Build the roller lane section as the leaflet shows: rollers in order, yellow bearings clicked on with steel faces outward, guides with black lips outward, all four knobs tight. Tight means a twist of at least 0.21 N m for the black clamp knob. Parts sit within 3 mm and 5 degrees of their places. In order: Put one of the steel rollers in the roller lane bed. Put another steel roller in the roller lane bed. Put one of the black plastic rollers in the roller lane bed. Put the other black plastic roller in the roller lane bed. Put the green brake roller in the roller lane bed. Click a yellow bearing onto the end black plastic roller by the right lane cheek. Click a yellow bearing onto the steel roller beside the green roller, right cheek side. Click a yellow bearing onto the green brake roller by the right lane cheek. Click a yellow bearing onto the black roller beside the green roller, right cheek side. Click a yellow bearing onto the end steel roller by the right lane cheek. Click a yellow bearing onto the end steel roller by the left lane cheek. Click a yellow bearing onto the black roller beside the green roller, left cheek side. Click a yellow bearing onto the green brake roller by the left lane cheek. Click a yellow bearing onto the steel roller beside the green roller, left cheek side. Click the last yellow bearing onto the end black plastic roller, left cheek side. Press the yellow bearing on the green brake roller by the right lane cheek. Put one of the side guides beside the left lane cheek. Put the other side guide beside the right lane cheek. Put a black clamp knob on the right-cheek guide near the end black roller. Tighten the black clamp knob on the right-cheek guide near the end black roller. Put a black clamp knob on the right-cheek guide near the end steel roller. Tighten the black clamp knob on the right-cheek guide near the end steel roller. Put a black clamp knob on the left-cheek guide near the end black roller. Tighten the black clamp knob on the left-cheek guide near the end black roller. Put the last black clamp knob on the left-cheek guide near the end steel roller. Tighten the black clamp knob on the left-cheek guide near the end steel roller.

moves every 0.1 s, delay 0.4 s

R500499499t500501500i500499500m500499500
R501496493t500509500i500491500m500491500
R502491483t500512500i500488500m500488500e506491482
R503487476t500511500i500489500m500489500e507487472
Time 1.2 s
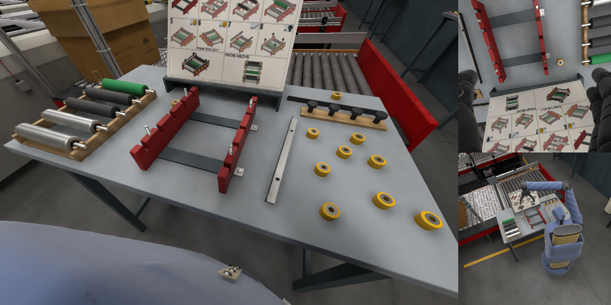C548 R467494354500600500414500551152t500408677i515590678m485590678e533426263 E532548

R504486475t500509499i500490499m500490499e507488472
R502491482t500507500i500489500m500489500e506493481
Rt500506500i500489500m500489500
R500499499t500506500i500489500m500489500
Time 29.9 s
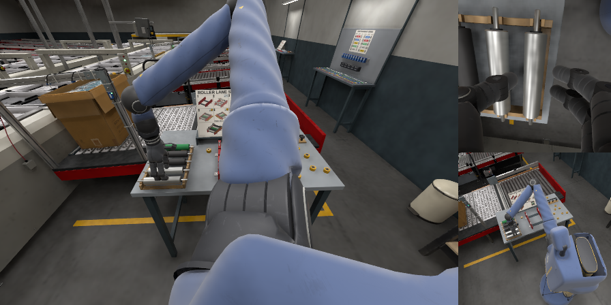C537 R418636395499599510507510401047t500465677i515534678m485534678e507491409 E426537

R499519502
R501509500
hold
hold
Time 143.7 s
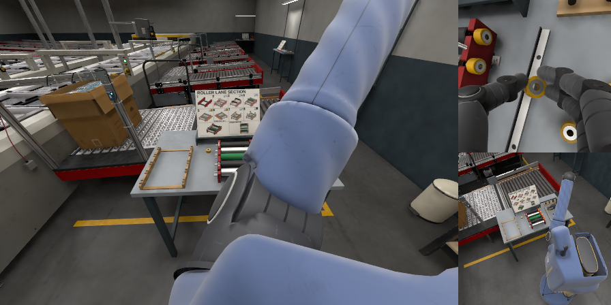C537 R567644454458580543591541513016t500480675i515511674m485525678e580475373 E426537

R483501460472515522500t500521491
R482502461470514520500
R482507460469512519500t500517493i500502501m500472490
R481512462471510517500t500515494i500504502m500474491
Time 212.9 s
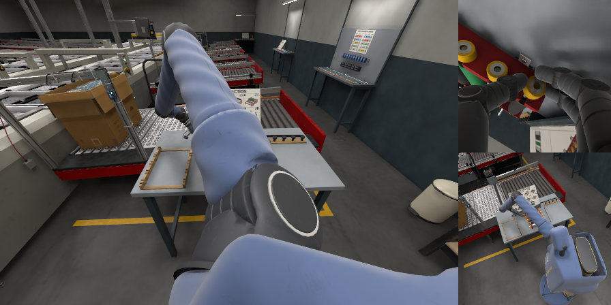C537 R464650468565575487469542585016t500479676i515510675m485525679e457512407 E426537

R502497497500498500500
R503498498m500487496
R505498499500500500500
R507498499
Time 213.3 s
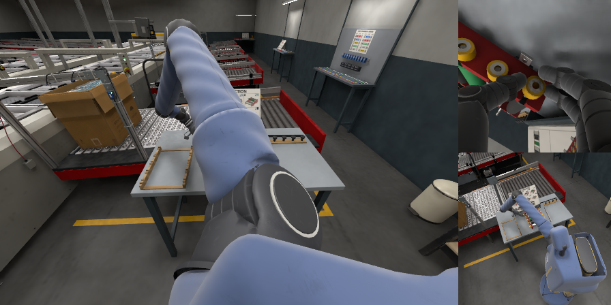C537 R465650467565575490466541584019t500477677i515514676m485524679e459510407 E426537

R507498499
R507498499
R507498499
R506498499
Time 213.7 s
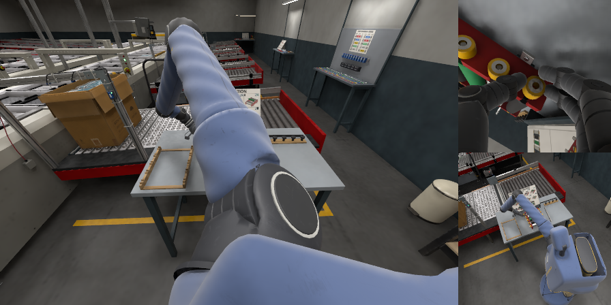C537 R467649467565575490465541584019t500477677i515514676m485524679e461509407 E426537

R504498498
hold
Rt500508497
R501498498t500509497i500499500m500485495
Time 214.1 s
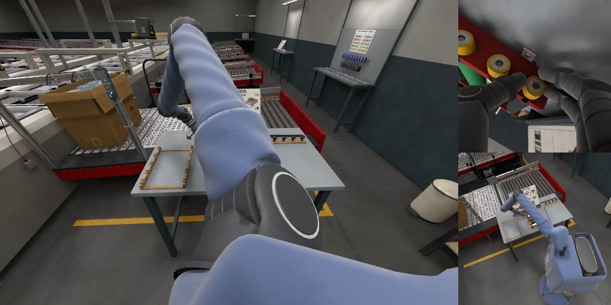C537 R469649467565575490465541584019t500477677i515514676m485524679e463508408 E426537

Rt500507497m500488496
Rt500502500m500496499
Rt500499500i500501500m500501500
Rt500497500i500503500m500502500
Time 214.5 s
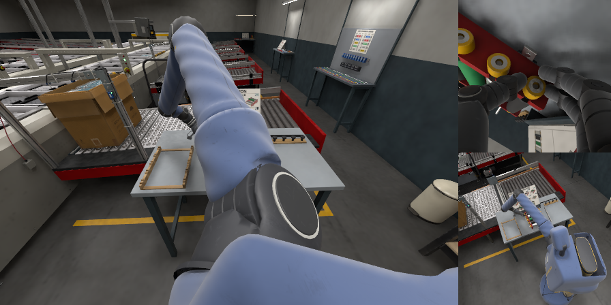C537 R469649467565575490465541584019t500478677i515514676m485524679e463508408 E426537

Rt500496500i500505500m500503500
Rt500495500i500506500m500503499
Rt500493500i500511501m500505499
Rt500494500i500510502m500503499
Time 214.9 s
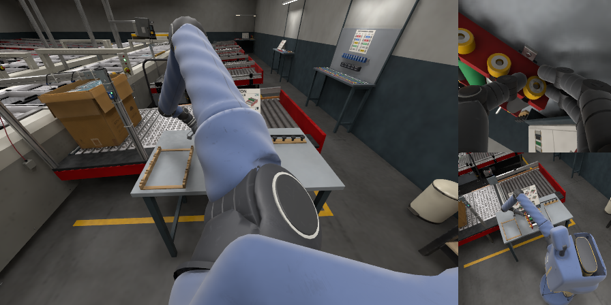C537 R469649467565575490465541584020t500477677i515514676m485526679e463508408 E426537

Rt500494500i500508502m500500499
Ri500505501m500498500
R500498498
R491498498501501500500
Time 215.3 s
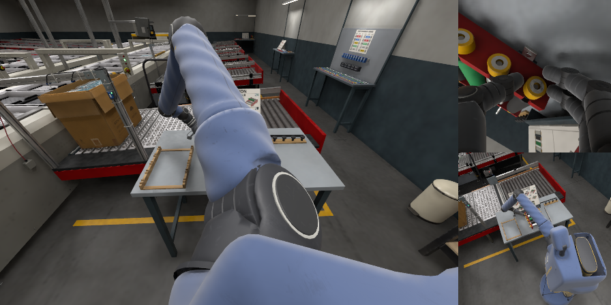C537 R469649467565575490465541584031t500472677i515522676m485530678e463508408 E426537

R482498496502502500500
R484498492505507499500t500501500
R492498489508513498500t500502500
R500498488509516497500e496511502
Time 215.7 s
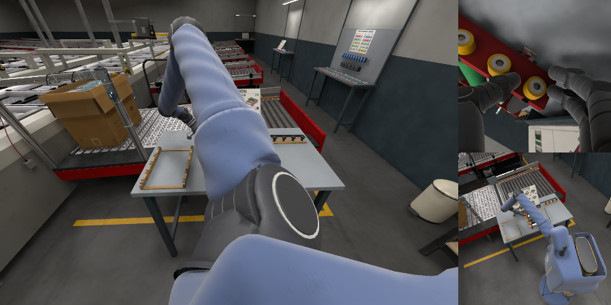C537 R469649467565575490465541584038t500468677i515528678m485529678e463508408 E426537

R502497488509516497500e493507500
R506497491507512498500e493503499
R510498494504507499500e496502499
R513499497
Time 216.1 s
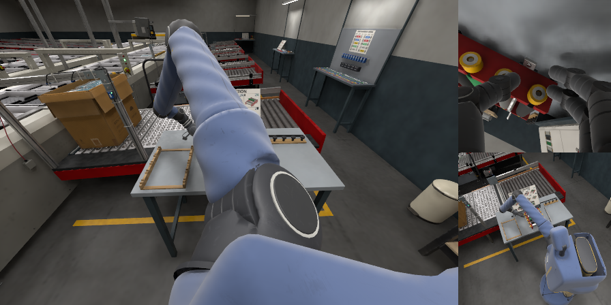C537 R464649464565575488478534591037t500469677i515529678m485529678e461510408 E426537

R516499498
R515499498500501500500
hold
R512500498
